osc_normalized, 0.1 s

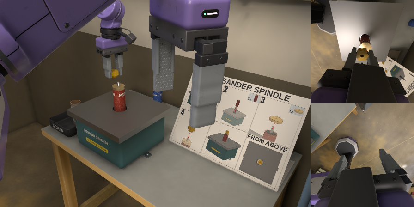R 405 -425 476, 0 0 -100, 0 -100 0, 94. L 468 167 292, -1 0 -100, 95 30 -1, 33. Base. Camera 254 -694 624, 35 82 -46, 92 -39 1

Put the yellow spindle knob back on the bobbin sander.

[0.000, 0.000, 0.000, 0.000, 0.000, 0.000, -1.00, 0.002, -0.005, -0.027, 0.001, 0.001, 0.030, 0.51, 0.000, 0.000, 0.000]
